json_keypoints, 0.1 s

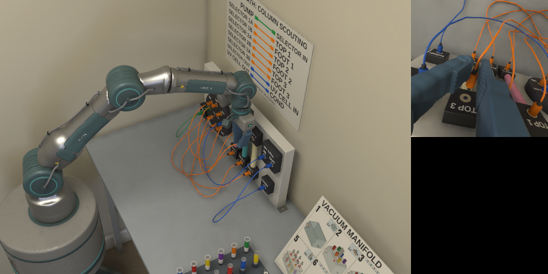R 656 -246 247, -1 0 -100, 16 99 0, 11. Base. Camera -201 -1169 1451, 44 58 -69, 79 -61 0
{"arm": {"points": [656.5, -245.8, 367.5, 653.5, -260.9, 247.5, 658.3, -230.5, 247.5]}, "base": [0.0, 0.0, 0.000]}

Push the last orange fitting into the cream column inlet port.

{"arm": {"points": [659.4, -246.2, 367.3, 657.3, -258.5, 247.3, 661.4, -233.5, 247.4]}}
